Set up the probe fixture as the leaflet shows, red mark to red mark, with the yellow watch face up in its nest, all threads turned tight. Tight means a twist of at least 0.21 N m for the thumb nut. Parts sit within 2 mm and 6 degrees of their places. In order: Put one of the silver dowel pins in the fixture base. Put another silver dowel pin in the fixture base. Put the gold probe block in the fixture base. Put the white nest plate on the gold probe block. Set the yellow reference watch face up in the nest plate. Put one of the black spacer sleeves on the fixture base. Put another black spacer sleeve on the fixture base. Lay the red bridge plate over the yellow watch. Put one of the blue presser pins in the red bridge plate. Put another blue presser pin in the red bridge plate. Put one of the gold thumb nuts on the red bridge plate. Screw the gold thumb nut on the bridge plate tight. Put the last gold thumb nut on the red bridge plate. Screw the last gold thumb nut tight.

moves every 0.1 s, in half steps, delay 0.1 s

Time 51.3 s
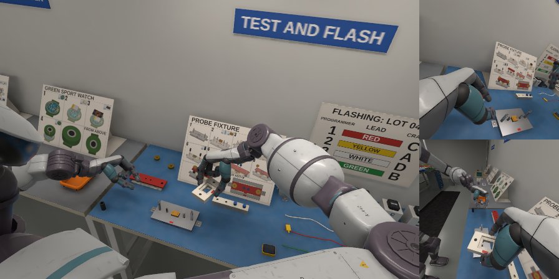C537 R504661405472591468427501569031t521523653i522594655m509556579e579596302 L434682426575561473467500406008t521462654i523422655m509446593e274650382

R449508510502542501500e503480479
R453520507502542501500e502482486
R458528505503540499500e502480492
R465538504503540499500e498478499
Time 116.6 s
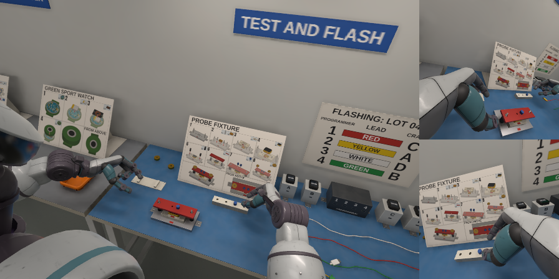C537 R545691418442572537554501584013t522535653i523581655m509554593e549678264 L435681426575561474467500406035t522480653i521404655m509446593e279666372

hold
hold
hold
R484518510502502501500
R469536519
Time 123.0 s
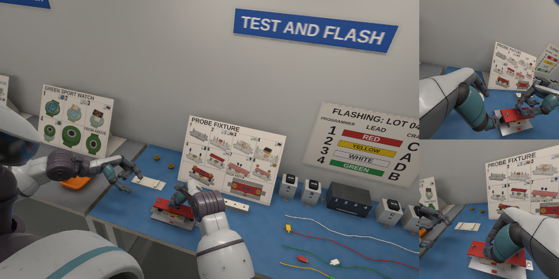C537 R474691413434574516532508594001t522541653i524571655m509555585e534694278 L435681426575561474467500406035t522480653i521404655m509446593e279666372

R500504500
hold
hold
hold
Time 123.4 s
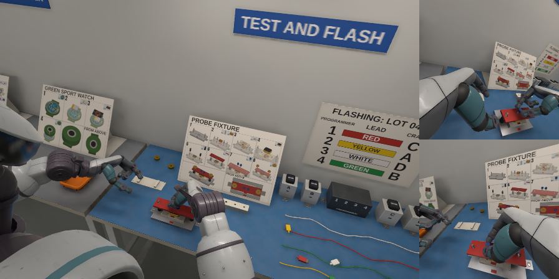C537 R474692413434574515532508594001t522541653i524571655m509555585e533694277 L435681426575561474467500406035t522480653i521404655m509446593e279666372

hold
R500504500
R500508500
R500512500
R500512500
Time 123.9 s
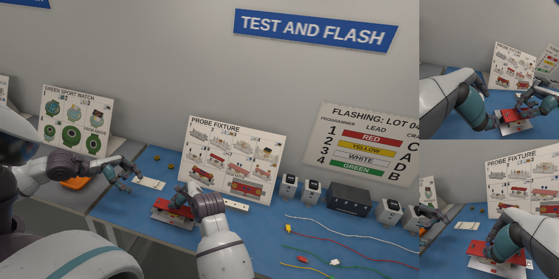C537 R474692413434574515532508594001t522541653i524571655m509555585e533694277 L435681426575561474467500406035t522480653i521404655m509446593e279666372

R500510500
R500506500
hold
hold
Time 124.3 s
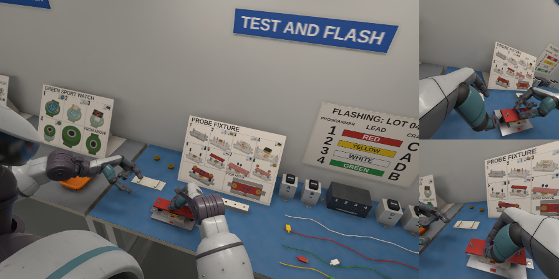C537 R474694413434574516532508595001t522541653i524571655m509555585e533694276 L435681426575561474467500406035t522480653i521404655m509446593e279666372

hold
Li500498500m500500501
Lt500508501i502490501m499498514
Lt500520501i506479501m498485539
Lt500525500i509473499m499449556
Lt500525498i508480499m501434547
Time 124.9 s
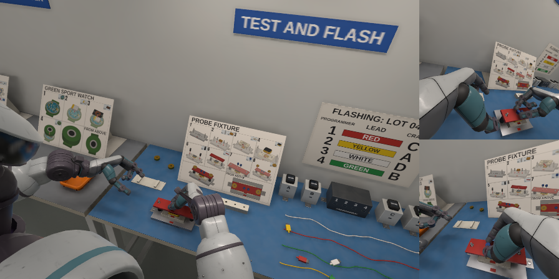C537 R474694413434574516532508594001t522541653i524571655m509555585e533694276 L435681426575561474467500406058t521493655i525389656m507440620e279666372

Lt500516497i507489499m502446522
Li504493499m502467504
Lt500503499m501485499
hold
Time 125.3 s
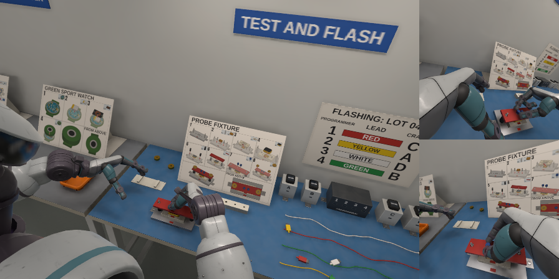C537 R474694413434574516532508594001t522541653i524571655m509555585e533694276 L435681426575561474467500406119t522513652i533372654m509375655e279666372

hold
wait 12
R500502500t500503499i501496499 L510502518503502508500t500493501i500505501m500502500
Rt500501500i500499500 L520504538506504516500t500490501i500509501m500505500
Rt500499500i500501500 L530506560510506527500t500488501i500511501m500508500e558520571
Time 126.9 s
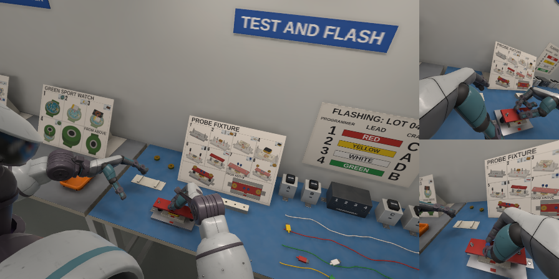C537 R474694413434574516532508595002t522541653i524571655m509555585e533694276 L435682427574563474466500406119t521513652i533371654m509370654e280666374

L536508571512508532500t500489500i500510500m500510500e587548569
R500498500t500499500i500501500 L542506576514510533500t500489500i500510500m500511500e602554571
R501496498i500501500 L543508575514510533500t500489500i500510500m500511500e597530582
R513480495502502501500t500497500i499503500 L542506576515510533500t500489500i500511500m500511500e589504589
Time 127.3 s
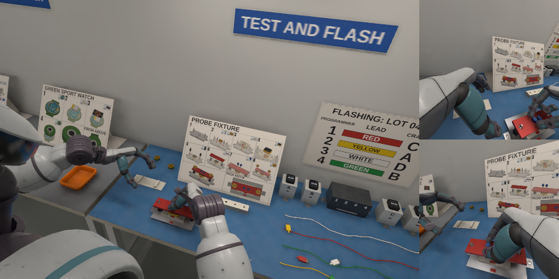C537 R474695413434574515532508594004t521539653i524572655m509555585e533694276 L442684440558578476461500408094t522498653i533385655m509381654e296674388

R529466489504506502500t500494500i499508500m500500502 L540508576515508533500t500489500i500511500m500511500
R558466478508514502500m500499504 L543506575517508534500t500488500i500511500m500511500
R586476467512520503500t500498500m500500506 L544508573517508534500t500489500i500511500m500511500
R600484460514524504500t500501500m500499504 L544508573518510532500t500491500i500511500m500511500
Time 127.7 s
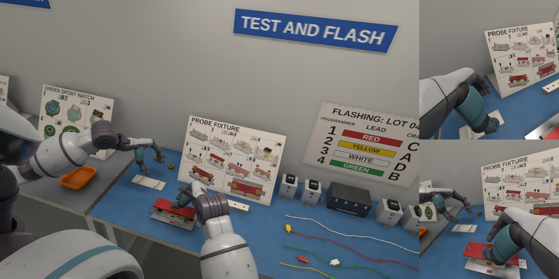C537 R480689411435573521536506593011t521535653i523579655m509554587e535692272 L450687457536591481454500411067t522484653i533399655m509395654e315674405

R603486462511524505500m500500503 L542510572519510531500t500492500i500505500m500512500
R603490463508524506500m500500502 L541510574519508531500t500499500i500505500m500506500
R601488463507526508500 L538510570520508529500t500499500i500504500m500505500
R601490463506526507500i500500499 L532510554515506525500t500498500m500503500
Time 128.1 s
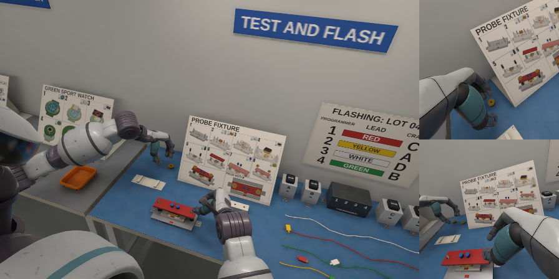C537 R498686405437569535550501587011t521535653i523581656m509554591e538687253 L457689470516598490449500414047t522475653i533408655m509408654e333670418

R601488463506526507500m500500501 L523506537512504517500
R598488464506524507500 L511502520507502508500t500498500i500501500
R594490464506524507500 L503502508t500493499i500504499m500504499
R577492471505520504500 Lt500501500i501500500m500500501
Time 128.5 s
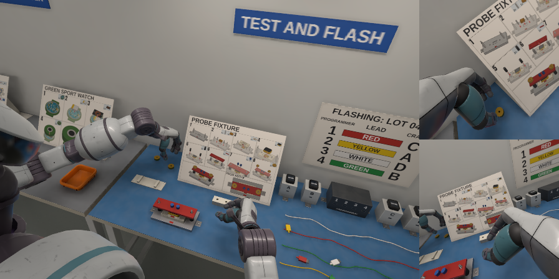C537 R522683396442563551566500575011t521536653i523580655m509554593e537682238 L462691482500600500445500416041t522473653i533412655m509411654e343668424

R553494480503514503500 Lt500500501m500499500
R527498493 Lt500502501
R510500498 Li500499500
hold
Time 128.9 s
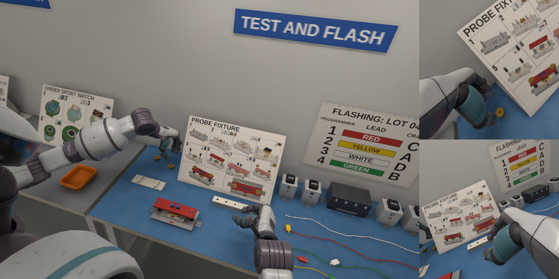C537 R535682392445560558573501568011t521536653i523581655m509554593e535680231 L462691482500600500445500416040t521473654i534412655m509411654e343668423

hold
L501526498500502500500m500501500
L501552498
R499502502500502500500 L501570498e492518483
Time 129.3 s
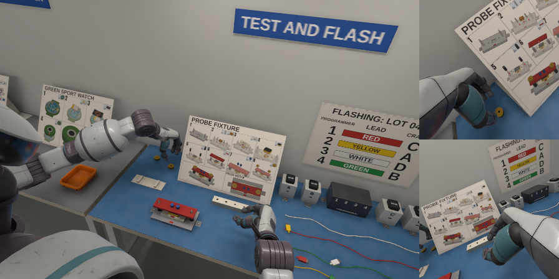C537 R535682392446560558574501568011t521536653i523581655m509554593e535680231 L463694481500600500444500417040t521472654i534412654m509411654e343668423

R499500502 L500568500
L500558500
L500542500
L500520500
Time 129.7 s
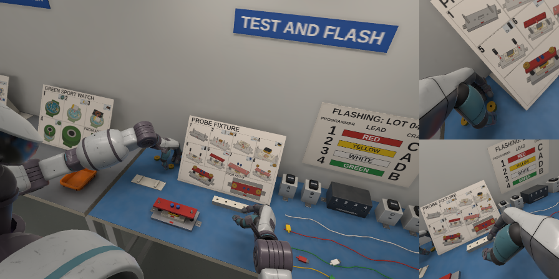C537 R535682392446561559574501567011t521536653i523581655m509554593e535680231 L463707481500600500444500417040t521472654i534412654m509412654e342672420

hold
hold
L500500500t500497500i500501500m500501500
Lt500494500i500505500m500505500
hold
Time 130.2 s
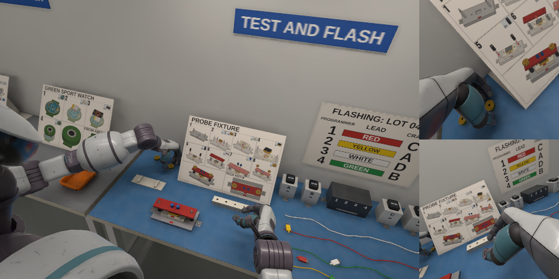C537 R535682392446560559574501567011t521536653i523581655m509554593e535680231 L463708481500600500444500417039t522472654i534412654m509412654e342673419

Lt500495500i500505500m500505500
Lt500495500i500505500m500505500
Lt500495500i500505500
Lt500500499i500505500m500505500
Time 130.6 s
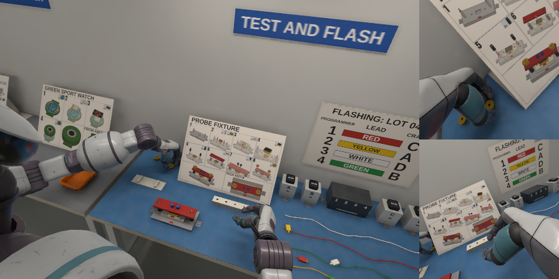C537 R535682392446560559574501567011t521536653i523581655m509554593e535680231 L463709481500600500444500417027t522465654i534418654m509418654e342673419

Li500505500m500500501
Lt500496499i499501500m500501500
Lt500490498i499500499m500501499
L500496500t501488498i499501499m500503498
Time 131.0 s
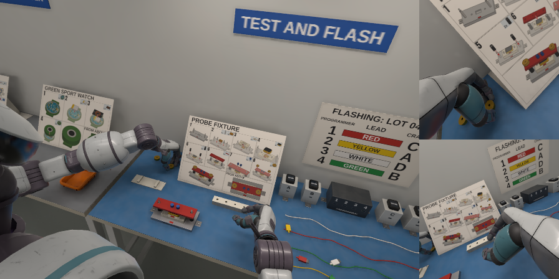C537 R535682392446560559574501567011t521536653i523581655m509554593e535680231 L463709481500600500444500417024t522466653i534423655m509421655e342673419

L500476500t501492499
L500452500500502500500t500494499
L502426496500506500500i500504499
L502410490500512500500t500493498
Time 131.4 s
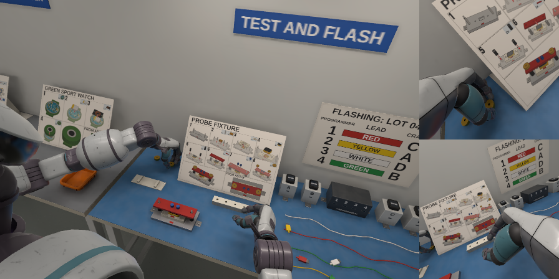C537 R535682392446560559574501567011t521536653i523581655m509554593e535680231 L463705481500600500444500417022t522462653i533420655m509420654e342672420

L504396486500516500500t500492498e500456533
L507388484499520502500t501491498i499504499m500504499
L512388475499522502500
L516398459499524502500i499505499
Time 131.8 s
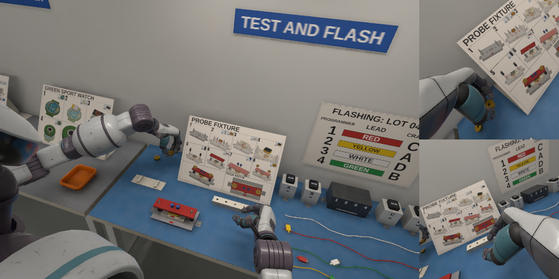C537 R535682392446560559574501567011t521536653i523581655m509554593e535680231 L464683479500600501435501424022t522462653i534421655m509420654e342664426

L526422435498524499500m499505498
L534448412498524499500
L540476397497524501500
L545492393499522502500e528508502
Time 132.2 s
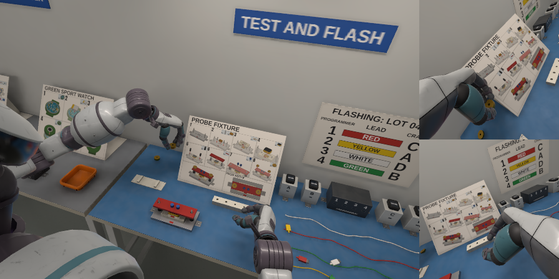C537 R535682392446560559574501567011t521536653i523581655m509554593e535680231 L468666466500600501423501436021t522462653i534421655m509420654e345659430

L545500391499522502500
L544500390498520499500
L544500390498520499500
L543502392498520499500
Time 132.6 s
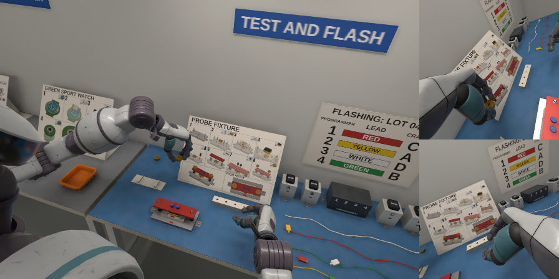C537 R535682392446560559574501567011t521536653i523581655m509554593e535680231 L477665444500600501414501448021t522462653i534421655m508420654e352662430

L545504393497522501500
L542510394499522502500
L540528402500524500500
L535552415498524499500
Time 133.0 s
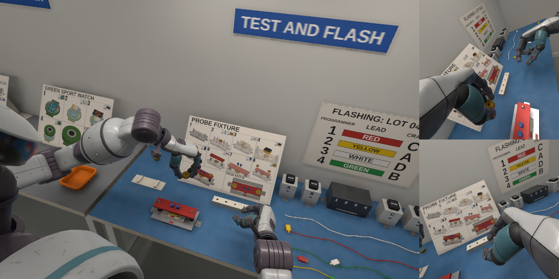C537 R535682392446561559574501567011t521536653i523581655m509554593e535680231 L486666421500600501408500462021t522462653i534421655m508420654e362666428

L524580438498522499500
L512594464500520500500e479534473
L506586483498514499500e473526477
L502560495
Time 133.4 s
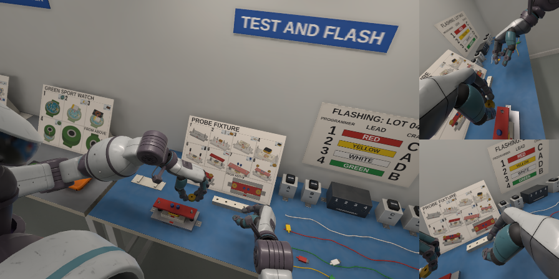C537 R535682392446561559574501567011t521536653i523581655m509554593e535680231 L491681407500600501403500477021t522462653i534421655m508420654e364673423

L500532500498502499500t499492498m500504499
L500512500
hold
L500502500
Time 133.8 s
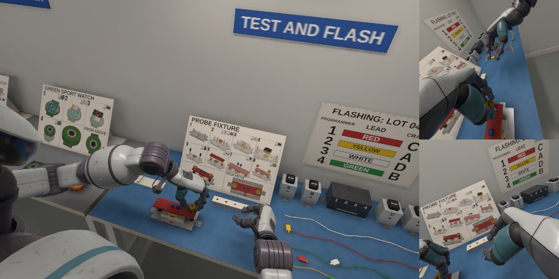C537 R535682392446561559574501567011t521536653i523581655m509554593e535680231 L491689406500600500402500481021t521462653i534421655m508420654e361676420

hold
L500500500
hold
hold
L496500498501500498500
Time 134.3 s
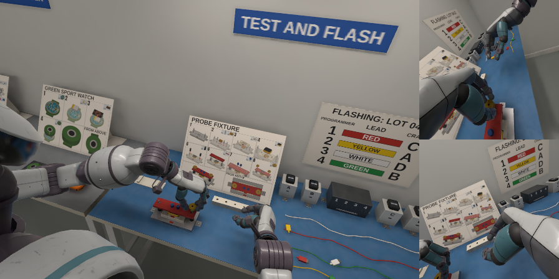C537 R535682392446560559574501567011t521536653i523581655m509554593e535680231 L492689406500600500402500480021t521462653i534421655m508420655e361676420

L493502497500500496500
L493504497
L498504499
L500504500
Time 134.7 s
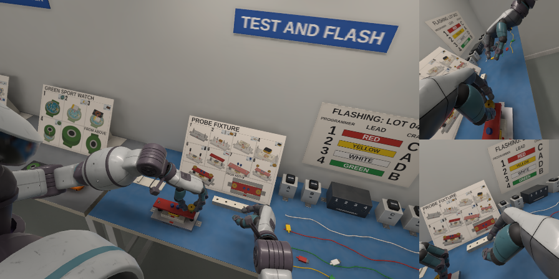C537 R535682392446560559574501567011t521536653i523581655m509554593e535680231 L491690406502600500402502481021t521462653i534421655m508420655e359676419

L502506501
L500508500
L500508500
L500510500
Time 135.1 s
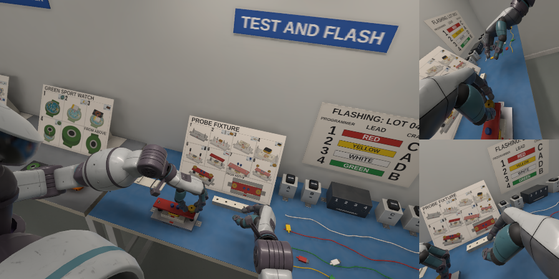C537 R535682392446560559574501567011t521536653i523581655m509554593e535680231 L491691406502600500402502481021t521462653i534421655m508420655e358677419

L500512500
hold
hold
hold
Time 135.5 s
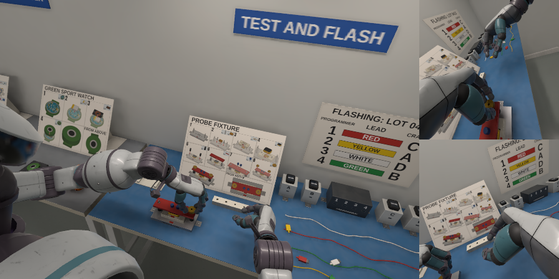C537 R535682392446560559574501567011t521536653i523581655m509554593e535680231 L491693406502600500402502481021t521462653i534421655m508420655e358678418

L500502500500512500500
L499502502500526500500
L499502502500536500500
L499502502500538500500
L499500502498540499500
